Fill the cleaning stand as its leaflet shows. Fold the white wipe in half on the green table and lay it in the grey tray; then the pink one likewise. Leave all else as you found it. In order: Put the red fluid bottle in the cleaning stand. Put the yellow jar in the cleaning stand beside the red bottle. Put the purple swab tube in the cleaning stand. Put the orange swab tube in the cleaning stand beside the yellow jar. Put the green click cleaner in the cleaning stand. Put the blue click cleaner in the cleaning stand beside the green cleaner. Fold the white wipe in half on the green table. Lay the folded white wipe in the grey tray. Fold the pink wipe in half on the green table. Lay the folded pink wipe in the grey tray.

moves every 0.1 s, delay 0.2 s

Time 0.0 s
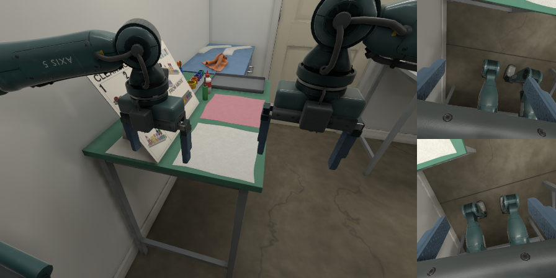C537 R536561317499600500595501468110e597518275 L471572332500600500595500469110e399528313 E519537

hold
E490501
E466504
E432507
E402510
E383512
E380513
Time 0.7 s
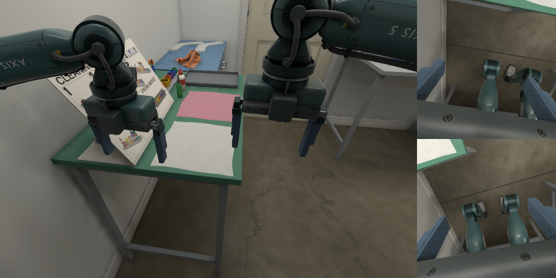C539 R514561324499600500600501491110e583518297 L447572323500600500600500492110e382528288 E505539

E395511
E426508
hold
hold
hold
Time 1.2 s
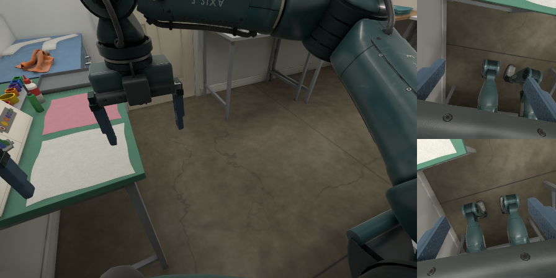C542 R466560321499600499591501541110e539516331 L408570287500600501591500542110e368527225 E476542

hold
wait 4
R499500498499501501500
R498499495498502502500
R497499492496502503500e503496499
R495499488494504504500e504493498
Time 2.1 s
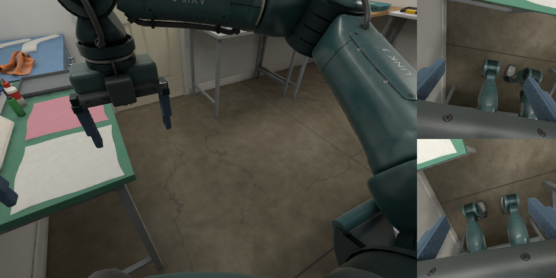C542 R463560319498600498591503541110e537517332 L407570285500600501590500543110e368526222 E475542

R494497484492506505500e505493498
R493495481490507506500e507493498
R492493478488508507500e508492498
R491491475486511508500e510492498
R489488473484513508500e510491497
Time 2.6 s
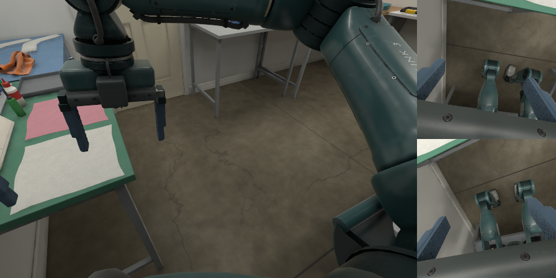C542 R460558311488598485594516531110e540512331 L407570285500600501590500543110e368526222 E475542

R488484472481515508500e511489496
R487481472479517508500e513489496
R485476473477520508500e514489495
R484471475475522507500e514489494
R483467479472524507500e516488493
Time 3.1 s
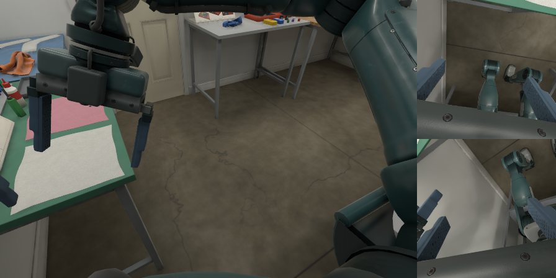C542 R454549296466585459594535494110e547507328 L407571285500600501590500543110e368527222 E475542

R482463485470527506500e517488493
R481459493468529505500e517489492
R481458501466531505500e518489491
R482458512464533504500e519490491
R485459524462535503500e520491491
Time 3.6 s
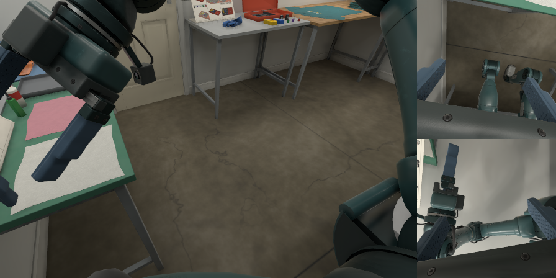C542 R444529288433551446571523433110e556500324 L407570285500600500590500543110e368526222 E475542

R490464535461536503500e520491489
R496470544460538503500e521492488
R503477553459539503500e521493488
R512486559458540503500e521493488
R522497564459541503500e521495488
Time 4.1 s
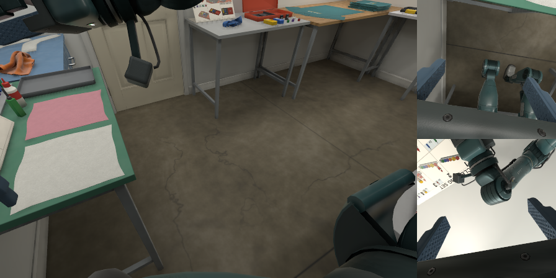C542 R439509306403516481512460409110e567495318 L407570285500600501590500543110e368526222 E475542

R533507565459542503500
R544514563460543504500
R554520559461543505500
R562525554462544506500
R569528547463544507500e521505491
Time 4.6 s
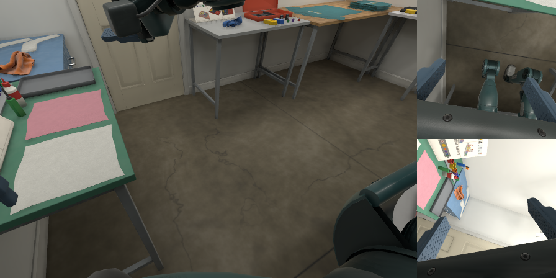C542 R459513343416523550467407487110e579494311 L407570285500600501590500543110e368526222 E475542

R573529537464544509500e522507491
R574529527466543510500e521511492
R573529518467542509500
R570528508469540509500
R566526499471538509500
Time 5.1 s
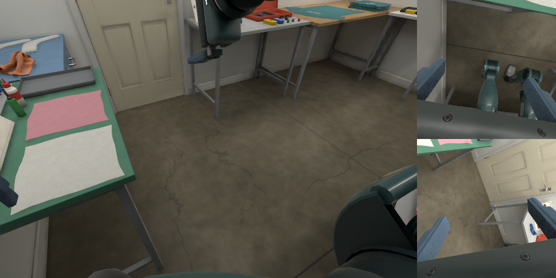C542 R498529361463559572506424565110e592499307 L407570285500600501590500543110e368526222 E475542

R561524492472536508500
R554521487473533506500
R547519483475530505500
R541516481477527504500
R536513479479523503500
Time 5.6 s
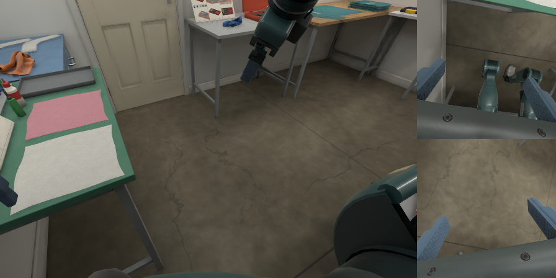C542 R530543356493589545561468572110e602509304 L407570285500600501590500543110e368526222 E475542

R530510479481520502500
R525507481483517501500
R521505483485514500500
R517504485488511500500
R513503487490508500500
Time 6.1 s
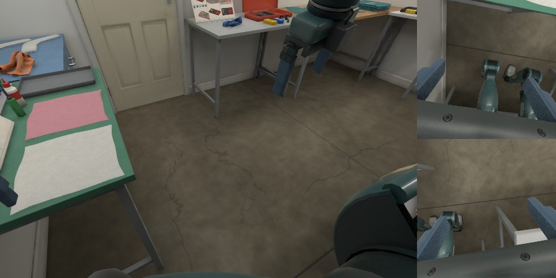C542 R545548346499599515584492554110e607517302 L407570285500600501590500543110e368526222 E475542

R509501491493506500500
R506500495495504500500
R503500497
hold
hold
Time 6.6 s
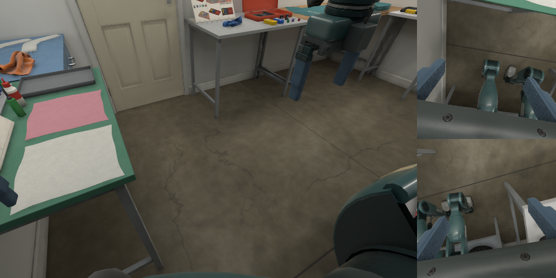C542 R551549340500600500590500544110e608520301 L407570285500600501590500543110e368526222 E475542

hold
B500499501
B502495505
B504490512
R500501501 B505484519
B507478524
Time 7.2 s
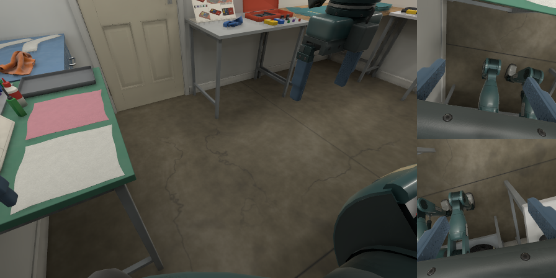C542 R551549340500600500590500544110e609520301 L407570285500600501590500543110e368526222 E475542

B509474529
B510471533
B511468536
B512466539
B512465540
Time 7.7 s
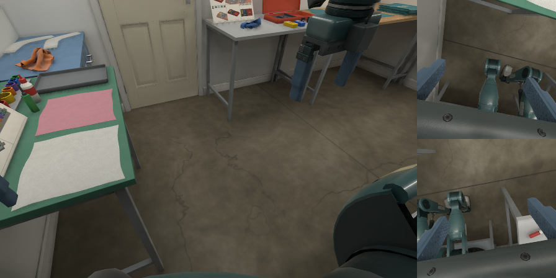C542 R550549340500600500590500544110e609520301 L407570285500600501590500543110e368526222 E475542

B512466539
B512467538
B511469536
B510472532
B509476528
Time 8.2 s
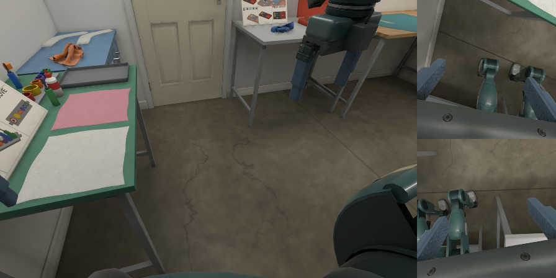C542 R550549340500600500590500544110e609520304 L407570285500600501590500543110e369526222 E475542

B507480523
B505485517
B503491510
hold
B500500501
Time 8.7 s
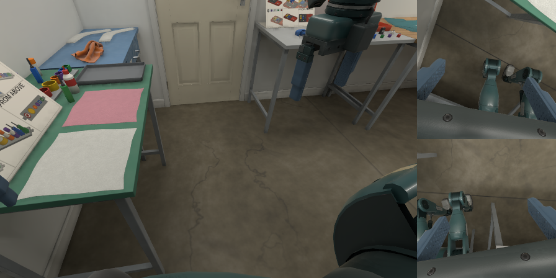C542 R550549340500600500590500544110e608520301 L407570285500600501590500543110e368526222 E475542

B500499501
B500498502
B501497503
B501496505
B502495506
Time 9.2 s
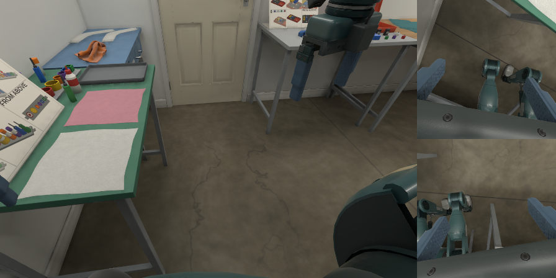C542 R550549340500600500590500544110e608520301 L407570285500600501590500543110e368526222 E475542

B502494506
B502493507
B502493508
B502493508
B503492509
